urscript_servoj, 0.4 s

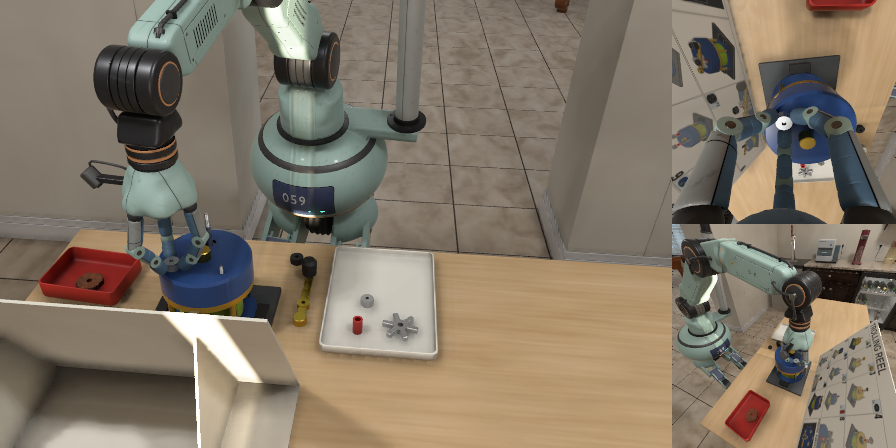R joints 2 34 58 0 77 -153, 598 -24 148, 0 -1 -100, -87 49 0, 18, tips 0 -17 148, 15 8 147, -15 9 148. Torso joints 158. Base. Camera 1197 334 661, -80 -18 -57, -22 98 0
servoj([0.0389, 0.5889, 1.0194, 0.0006, 1.3385, -2.6718])
rq_move(223)
set_thumb([0.000, -0.017, 0.148])
set_index([0.015, 0.008, 0.147])
set_middle([-0.015, 0.009, 0.148])
set_torso([0.158])
set_base([0.000, 0.000, 0.0000])

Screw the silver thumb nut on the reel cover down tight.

servoj([0.0360, 0.5874, 1.0246, -0.0072, 1.3325, -1.7876])
rq_move(254)
set_thumb([0.000, -0.004, 0.141])
set_index([0.001, 0.001, 0.139])
set_middle([0.001, 0.000, 0.139])
